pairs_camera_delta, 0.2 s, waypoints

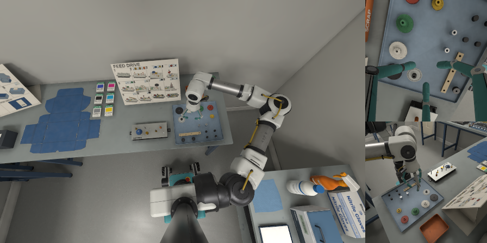R 58 -38 959, 0 36 93, -9 93 -35, 49, tips 0 -31 200, 27 16 200, -26 15 199. Base. Camera 1788, 0 -36 -93

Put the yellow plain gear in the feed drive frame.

position x=+72 y=-17 z=+7 rotation rx=-0.1 ry=-1.8 rz=-5.8 grip=+1 thumb thumb_x=+0 thumb_y=+0 thumb_z=+0 index index_x=+0 index_y=+0 index_z=+0 middle middle_x=+0 middle_y=+0 middle_z=+0 | base forward=+0 left=+0 turn_left=+0.0
